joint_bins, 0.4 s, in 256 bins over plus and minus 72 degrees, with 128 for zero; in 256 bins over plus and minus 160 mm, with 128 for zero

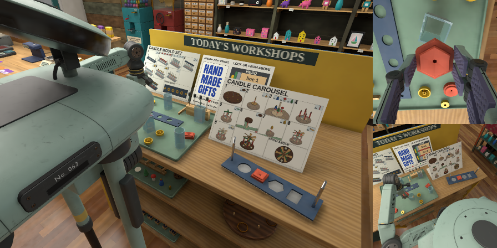R joints -90 109 67 112 63 102 68, 577 194 157, 0 0 -100, -99 12 0, 50. Torso joints 619. Base. Camera -120 -442 652, 72 40 -56, 48 -88 -2

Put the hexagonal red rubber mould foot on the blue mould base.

141 133 119 138 117 127 103 87 128 128 128 128
